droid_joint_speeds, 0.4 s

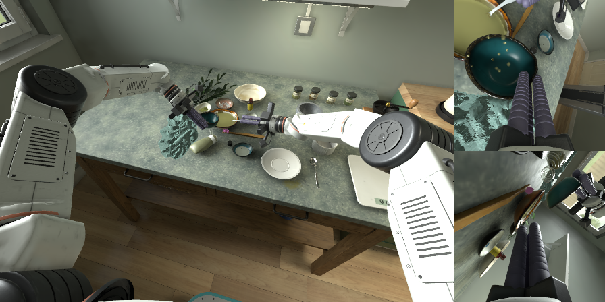R joints 99 -2 22 55 91 -54 73, 802 129 64, 28 91 -31, -93 33 15, 8. L joints 104 39 41 56 19 -90 159, 711 274 79, -11 -72 -68, -54 -53 65, 10. Torso joints 749. Camera 134 23 644, 63 17 -76, 26 -96 0

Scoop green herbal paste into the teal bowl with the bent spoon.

[0.00, 0.00, 0.00, 0.00, 0.00, 0.00, 0.00, 1.00, 0.00, 0.00, 0.00, 0.00, 0.00, 0.00, 0.00, 1.00, 0.000]
